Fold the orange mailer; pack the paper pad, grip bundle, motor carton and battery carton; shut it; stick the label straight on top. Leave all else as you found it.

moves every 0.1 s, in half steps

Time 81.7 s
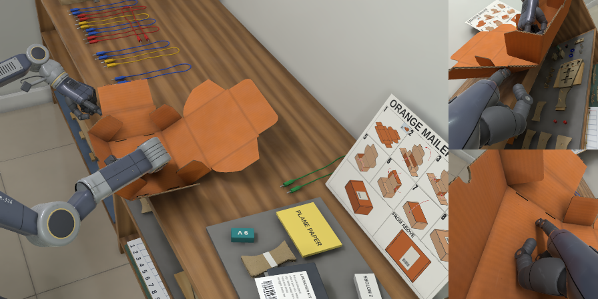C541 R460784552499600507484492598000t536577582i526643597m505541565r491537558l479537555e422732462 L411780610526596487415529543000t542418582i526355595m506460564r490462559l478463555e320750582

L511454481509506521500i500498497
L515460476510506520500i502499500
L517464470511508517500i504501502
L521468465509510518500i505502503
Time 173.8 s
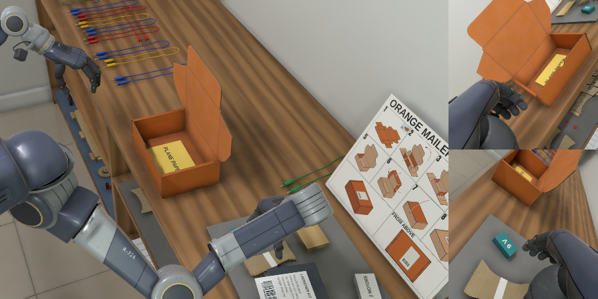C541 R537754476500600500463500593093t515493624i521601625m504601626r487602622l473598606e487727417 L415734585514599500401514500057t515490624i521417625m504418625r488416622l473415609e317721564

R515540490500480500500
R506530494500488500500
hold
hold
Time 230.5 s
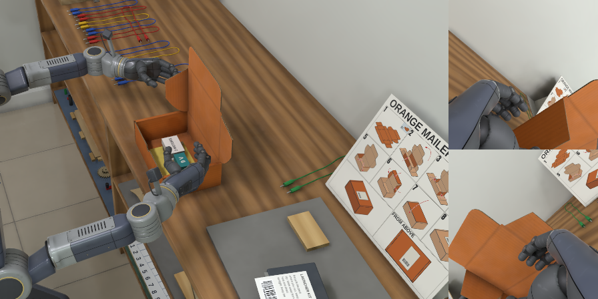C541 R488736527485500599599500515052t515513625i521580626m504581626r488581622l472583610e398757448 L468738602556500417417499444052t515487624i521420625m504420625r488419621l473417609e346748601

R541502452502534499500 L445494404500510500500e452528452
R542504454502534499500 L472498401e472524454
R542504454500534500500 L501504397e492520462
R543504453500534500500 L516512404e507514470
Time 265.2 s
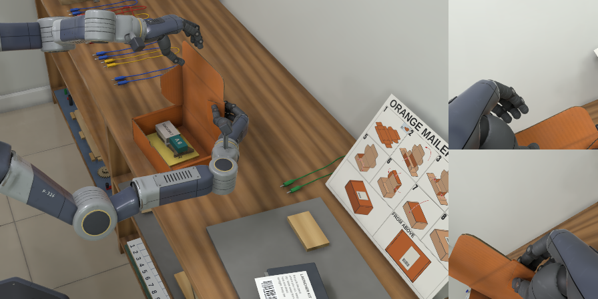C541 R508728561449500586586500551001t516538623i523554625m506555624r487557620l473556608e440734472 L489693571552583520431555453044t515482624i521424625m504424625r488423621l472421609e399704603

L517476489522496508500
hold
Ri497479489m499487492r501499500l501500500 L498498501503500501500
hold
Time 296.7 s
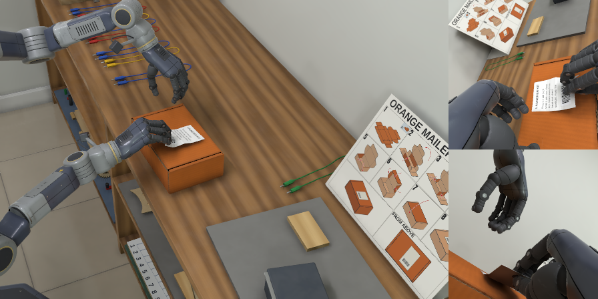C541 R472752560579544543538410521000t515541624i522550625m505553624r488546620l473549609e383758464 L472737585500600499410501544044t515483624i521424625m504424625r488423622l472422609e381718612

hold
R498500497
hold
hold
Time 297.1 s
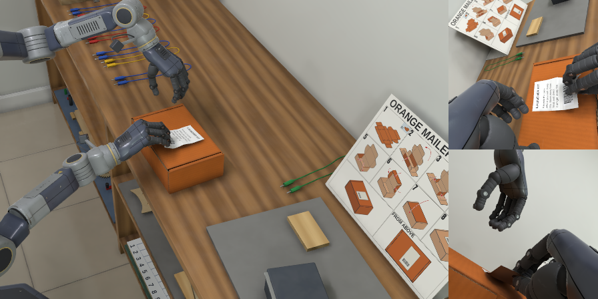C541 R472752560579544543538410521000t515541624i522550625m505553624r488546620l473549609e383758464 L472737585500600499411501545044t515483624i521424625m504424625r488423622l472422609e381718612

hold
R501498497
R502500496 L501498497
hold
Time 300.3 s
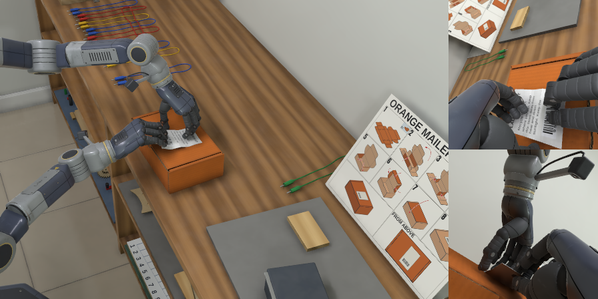C541 R471752560582544537540410518000t516540624i523550626m505551623r488545620l473549609e383757466 L480755571496600503411495544044t515483624i520424624m504424624r488423622l472422609e389723604

hold
Rt502514495i497488495m500496498 Lm500500501
Rt501506498i499495498m500498499
Rt500499500i501500500m500501500r500501500
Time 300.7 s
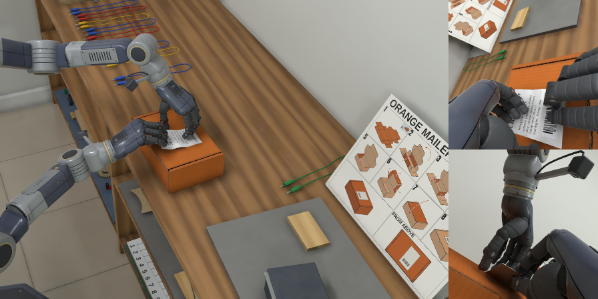C541 R471752560582544537540410518000t515540624i521551626m505552623r488545620l473549609e383757466 L480755571496600502411495544044t515483624i521424625m504424625r488423622l472422609e389723604

Rt500498500i501502500m500502500r500502500l500502500 Lm500500501
Rt500497500i501503500m500503500r500504500l500504500
Rt500496500i500506500m500505500r500505500l500505500 Li502499502
Rt500490500i500515501m500510501r500513501l499516501
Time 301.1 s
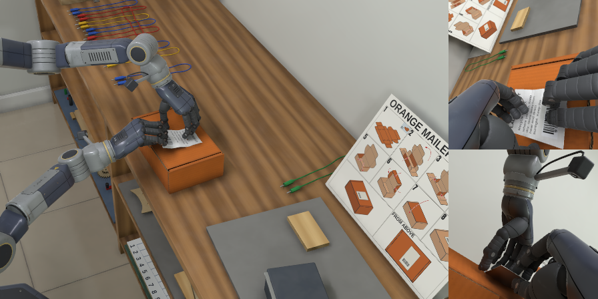C541 R470752560582544537540410518003t515537624i523554626m505555623r488548619l473552609e383757466 L480755571496600502411495544044t515483624i521424625m504424625r488423622l472422609e388723604

Rt500489500i499511500l499514500
Rt500490500m499507502r500510501l500510500
Rt500493499i499501499r499508501l500505499
Rt500495500r499506501
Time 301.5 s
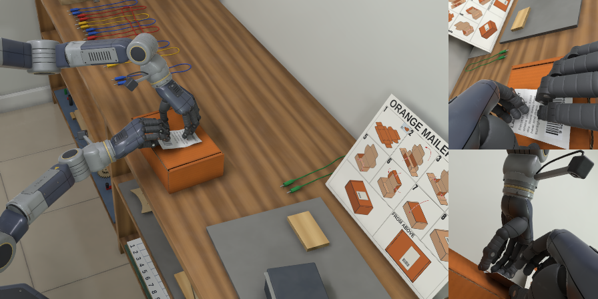C541 R471752560582544537540410518022t515527624i522564625m504564625r488561621l472566609e383757466 L480755571496600502410496544044t515483624i521424626m504424626r488423622l472422609e388723605

Ri499500500 Li501499500
Lm499499500
R495504496t499498500
R488504493
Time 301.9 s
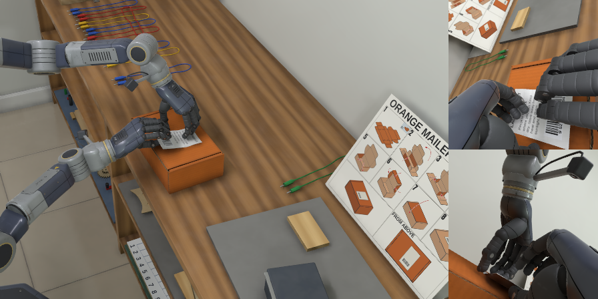C541 R471752560582544537540410518023t516526624i521564625m504564625r487565621l472568609e383757466 L480755571496600502410495544044t515483624i521424625m504424625r488423622l472422609e388723604

R485502491t498498501
R480500491
R477500491t497498501
R476500489 Li501498502
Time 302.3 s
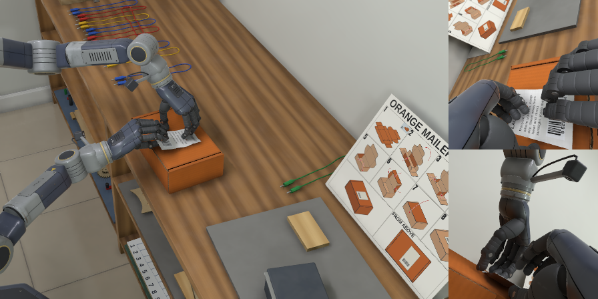C541 R468752558582543537540410517023t515527625i521564625m504564625r487565621l472568609e381758464 L480755571495600502411495545041t515483624i522426625m504426624r488423622l472422609e388723605

R476498489 Li500496502m500496502
R481498489t499499500 Li500496502
R484498489t501502499 Li500496502
R486498490t501503499
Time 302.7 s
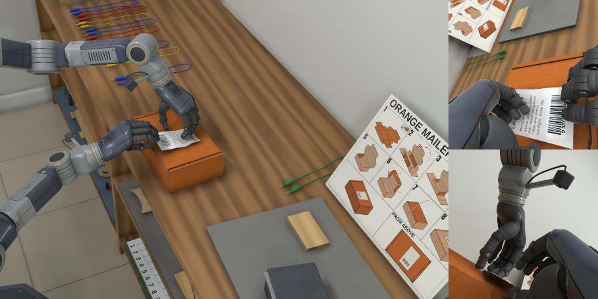C541 R463751556582544537540410518023t514526625i521564625m504564625r487565621l472568609e378759461 L479755571495600502411495545042t515483624i522426625m503425625r488423622l472422609e388723604

R491500494 Li499495501
Lm501496501
Li499494501
hold
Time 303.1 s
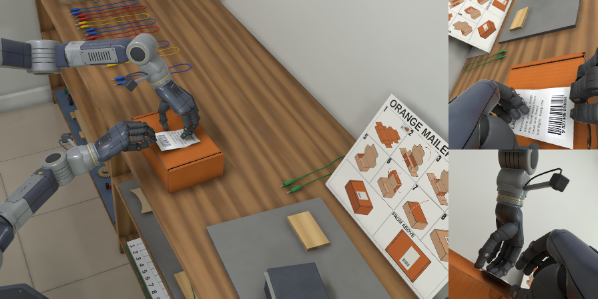C541 R461751555582544537540410518021t514528624i521564625m504564625r487565621l472568609e377759460 L479755571495600502411495545043t515483624i522425625m504424625r488423622l472422609e389723604

hold
Li499494501
Li499493501
R507504503
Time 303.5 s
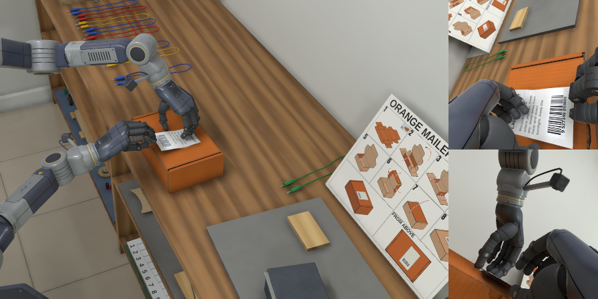C541 R462751555582544537540410518021t514528624i521564625m504564625r487565621l472568609e377759460 L479755571495600502411495545043t515483624i521425625m504424625r488423622l472422609e389723604

Li499493502m501496502
Li499493502
Li499492502
hold
R505500497
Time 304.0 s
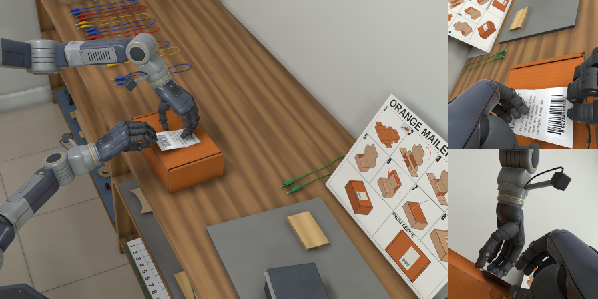C541 R462751555582544537540410518021t514528624i521564625m504564625r487565621l472568609e378759460 L479755571495600502411495545043t515483624i521425626m504423626r488423622l472422609e388723605

R517492470 Lm500497501
R530482440 L494538502505498511500i499491501
R537478424 L492524498505488511500
R536476420 L491508494505476511500
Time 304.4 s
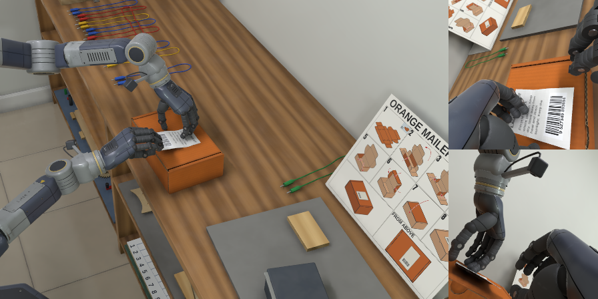C541 R468747542582544537540410518021t514528624i521564625m504564625r487565621l472568609e374760454 L478755570494600502408493539045t515483624i520424626m504421626r488423622l472422609e388723605

R536476420 L491502489505470508500m500499501
R533474422 L489500486503466505500e504496500
R530472421 L485506481502464503500i500495499m500502500
R528474422 L484516479502464503500i501497499
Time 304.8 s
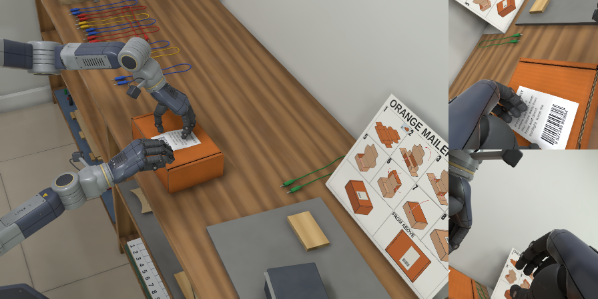C541 R475741525582544537540410518021t514528624i521564625m504564625r487565621l472568609e368760449 L477755568492600501401492515048t515483624i519418626m504421626r488423622l472422609e388723605

R519484448 L477520475500470504500i501500499m500502499
R507494481 L467522471500476504500m500502499
L458524468499484506500i502505500m500502500
L448522464500490507500i502509500m500502500
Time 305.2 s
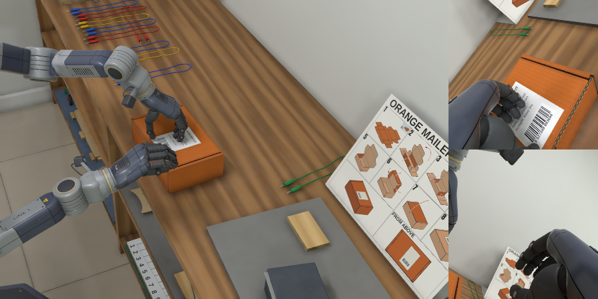C541 R477740521582544537540410518021t514528624i521564625m504564625r487565621l472568609e366760449 L471755562494600499400494498050t515483624i520412625m504423625r488423622l472422609e386727603

L452522459501492509500i502513500
R499500498 L465522461499494510500i502515500e506506491
L491520468i502516500
L518520479500500512500i502515500
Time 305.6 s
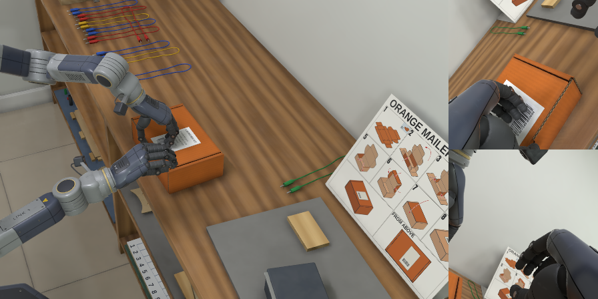C541 R477740521582544537540410518021t514528624i521564625m504564625r487565621l472568609e366760449 L468755557494600499400494493043t515483624i520424625m504426625r488423622l472422609e386729602

L536520496i502512500
L546520513m500497501
L551516524i501496502m500493502
L554514532i501489503m499490503
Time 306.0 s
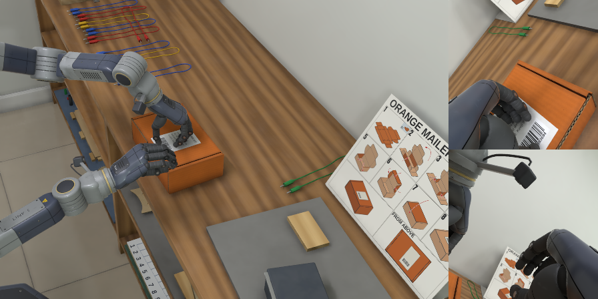C541 R477740520582544537540410518021t514528624i521564625m504564625r487565621l472568609e366760449 L478756559491600499401491494033t515483624i522439623m504431623r488425622l472422609e393725599

L553516535i501486503m499489504r500498500
L550516537i501484503m499488504e522478493
L526516540i501482503m499487504r500498500e505488504
L497518547i500481502m499487504e484502515
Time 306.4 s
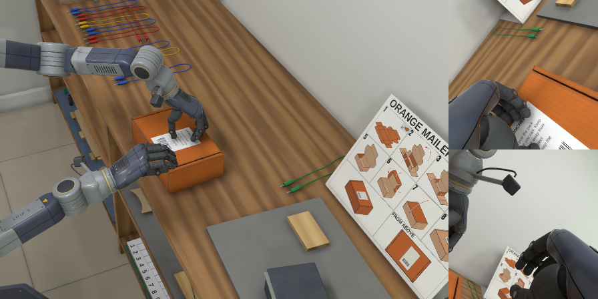C541 R477740520582544537540410518021t514528624i521564625m504564625r487565621l472568609e366760449 L486755566491600499401491495039t515483624i523430625m504426624r488423622l472422609e397721598

L479518552i500482502m499488504
L467522548i499485501m499491503r500501500
L453522523i498491500
L441524497i497497500m499498501
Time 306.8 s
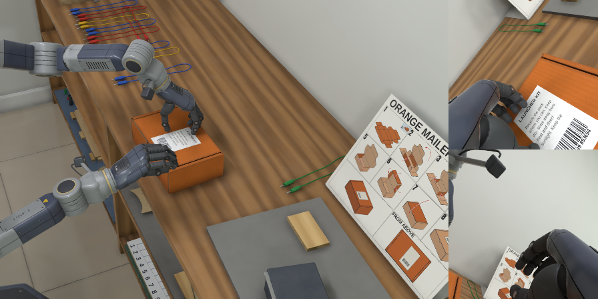C541 R477740520582544537540410518021t514528624i521564625m504564625r487565621l472568609e366760449 L480755572494600499400494495057t515483624i522413626m504409626r488423622l472422609e390723603

L437524479i498504500m499505501
L431524471i500509500
L431524466i500509500m501521501e472522501
L435522466i500507499m502524500e475518502
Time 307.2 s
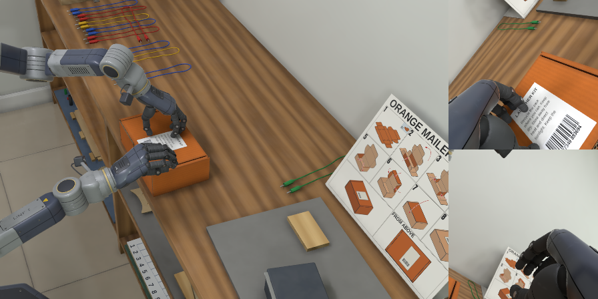C541 R477740521582544537540410518021t514528624i521564625m504564625r487565621l472568609e366760449 L468755567495600500400495494054t515483624i521422626m502406626r488424622l472422609e383729604

L442508473m502527499e485510503
L452490481i500501500m502524498e496498505
L465460497497500507500m501516497
L473432510499498498500
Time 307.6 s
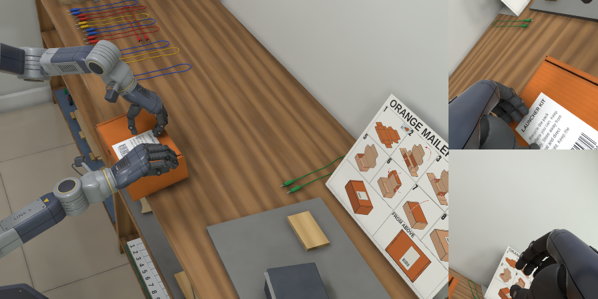C541 R477740521582544537540410518021t514528624i521564625m504564625r487565621l472568609e366760449 L459750564492600499401491494039t515483624i521426625m504431625r488424622l472422609e380729605

L461426528503496486500m500506497
L442432542504492476500m500494501
L431438552504490469500m500490502e411522521
L433442551503490467500m500490502e409524514
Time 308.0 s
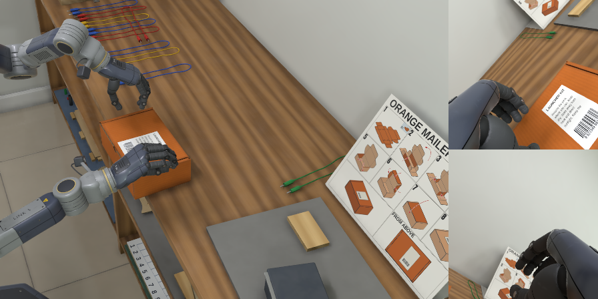C541 R477740521582544537540410518021t514528624i521564625m504564625r487565621l472568609e366760449 L448735574511599502401511487042t515483624i521424626m504428625r488424622l472422609e368731610

L456462531503494479500
hold
hold
hold
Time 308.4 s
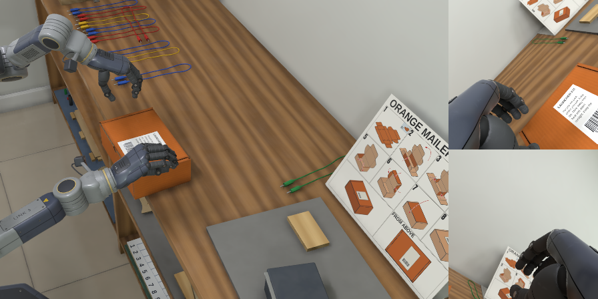C541 R477740521582544537540410518021t514528624i521564625m504564625r487565621l472568609e366760449 L445732577517598503403517486043t515483624i521424626m504424625r488424622l472422609e361733611

hold
L497498499
R496498498 L497498499
R493498497 L497498499
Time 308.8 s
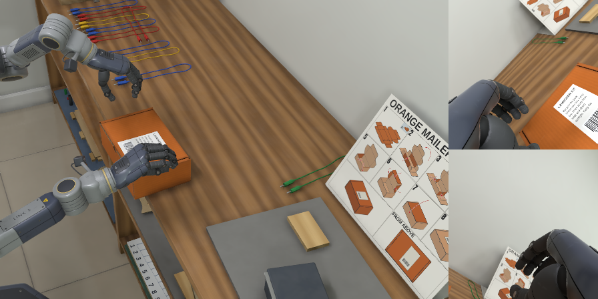C541 R477740521582544537540410518021t514528624i521564625m504564625r487565621l472568609e366760449 L445732577517599503403517486043t515483624i521424626m504424625r488424622l472422609e361733611

R493496497
L497498499
hold
hold
L499500498
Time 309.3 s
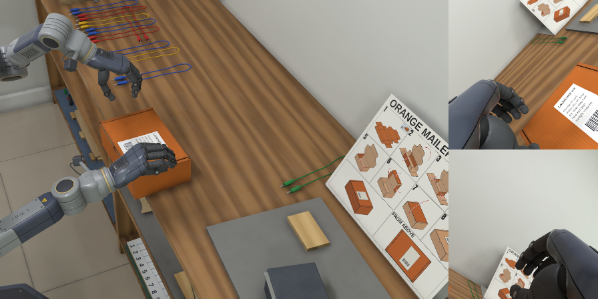C541 R476740521582544537540410518021t514528624i521564625m504564625r487565621l472568609e366760448 L445732577517599503403517486043t515483624i521424626m504424625r488424622l472422609e361733611

B496500500
B484500500
B468500500
R488494496 B456499500
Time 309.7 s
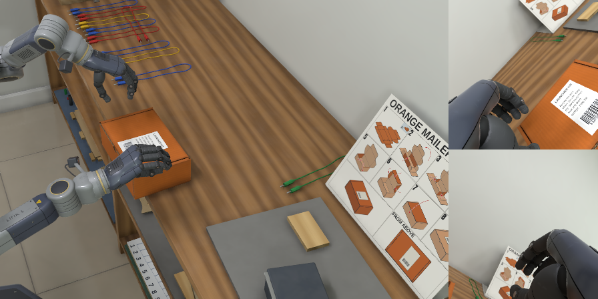C541 R471740519582544537541410518021t514528624i521564625m504564625r487565621l472568609e359760447 L440733576516599503402516486044t515483624i521424626m504424625r488424622l472422609e354733609

B451499500
B453499500
B463500500
B478500500
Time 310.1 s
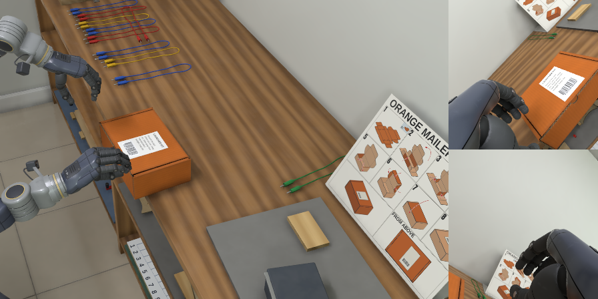C541 R449739515582543537540410518021t514528624i521564625m504564625r487565621l472568609e340760443 L417731571518598503403518486044t515483624i521424626m504424625r488424622l472422609e335733605

hold
hold
hold
hold
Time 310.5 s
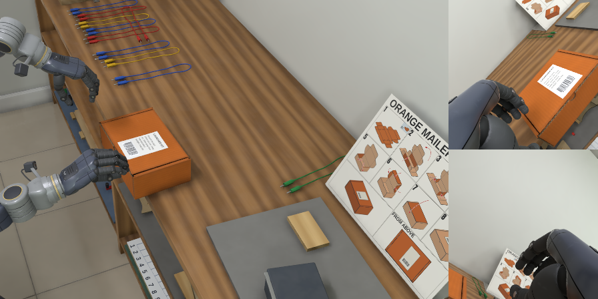C541 R450740515582544537540410518021t514528624i521564625m504564625r487565621l472568609e339760442 L418732571517599503402517486044t515483624i521424626m504424625r488424622l472422609e333733605

hold
hold
hold
hold
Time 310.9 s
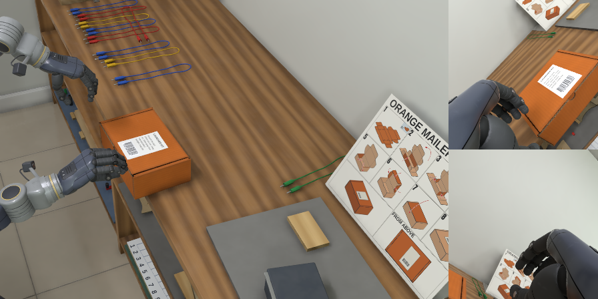C541 R448740515582544537540410518021t514528624i521564625m504564625r487565621l472568609e338760442 L417732571517598503403517486044t515483624i521424626m504424625r488424622l472422609e333733605

hold
hold
R478526529498498504500t501504500i500495500m500495500r500495500l500495500
R460556557495494510500
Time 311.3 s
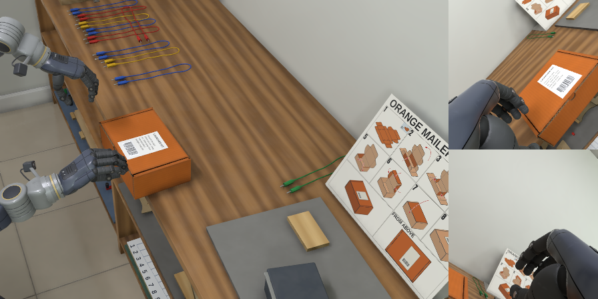C541 R447742517581545537541411519020t515529624i521564626m504564625r487564621l472567609e338760442 L417732571517599503402517486044t515483624i521424626m504424625r488424622l472422609e333733605

R453568568493494512500t500504500i500494500m500495500r500495500l500495500
R453566568493494512500t500503500i500494500m500495500r500495500l500496500
R453566568494494513500t500503500i500494500m500495500r500495500l500496500
R457564566494494513500t500503501i500494500m500495500r500495500l500496500
